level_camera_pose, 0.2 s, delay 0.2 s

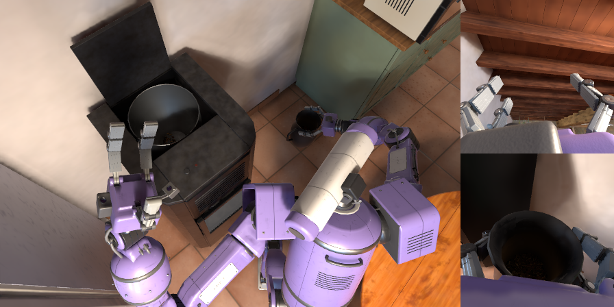R 335 1426 812, -88 35 33, 35 0 94, 120. L -140 442 192, 36 -90 24, 34 -11 -93, 128. Camera 2143, -2 91 41, 100 2 0
R584856453412535533535500594120 L465610298536410524534489407128

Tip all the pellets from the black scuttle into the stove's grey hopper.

R584855453412535533535500594099 L465610297536410524534489407128
